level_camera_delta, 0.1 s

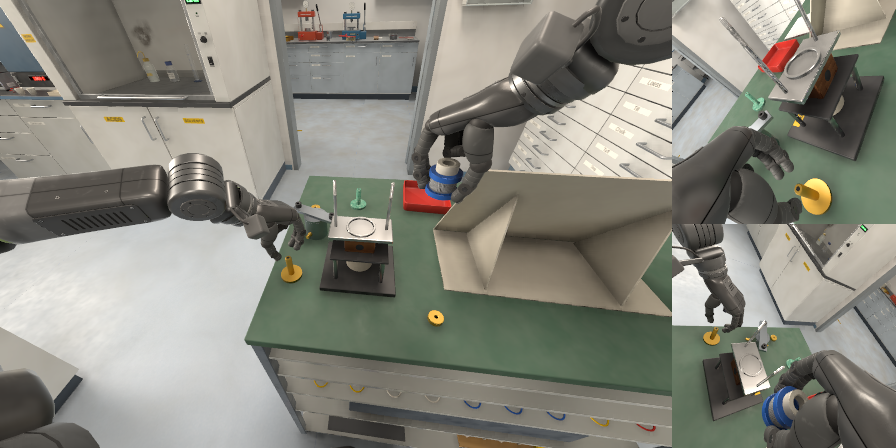R 142 191 297, 0 100 0, -58 0 81, 34, tips 15 21 124, 24 70 126, 6 71 125, -10 43 56, -22 42 51. L -113 378 357, 0 100 0, -67 0 -74, 28, tips 15 -25 125, 23 -69 125, 6 -68 125, -10 -41 66, -21 -40 59. Base. Head 18 37. Camera 464, -2 66 75, 100 2 0

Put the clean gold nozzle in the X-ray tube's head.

R500500500500500500485t499511498i499494499m500496499r500500500l501500500 L501515499500500500493t501493499i500502500m500503499r500500499l500500499 B500500500
